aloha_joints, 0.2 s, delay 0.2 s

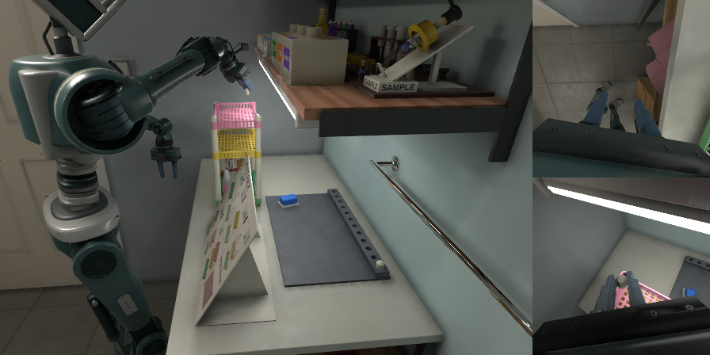R joints 109 -16 -109 44 85 -59 -122, 649 145 409, 67 13 -73, 17 -98 -2, 20. L joints 32 62 -64 117 -125 78 98, 331 270 62, 0 0 -100, 70 -71 0, 46. Torso joints 502. Base. Camera -88 -990 670, 53 73 -44, 81 -59 0
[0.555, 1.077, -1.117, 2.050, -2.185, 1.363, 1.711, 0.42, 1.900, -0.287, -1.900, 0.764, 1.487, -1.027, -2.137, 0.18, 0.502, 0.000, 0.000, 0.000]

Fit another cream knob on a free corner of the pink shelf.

[0.555, 1.077, -1.117, 2.050, -2.184, 1.362, 1.711, 0.42, 1.816, -0.326, -1.894, 0.625, 1.465, -0.935, -2.298, 0.00, 0.502, 0.000, 0.000, 0.000]
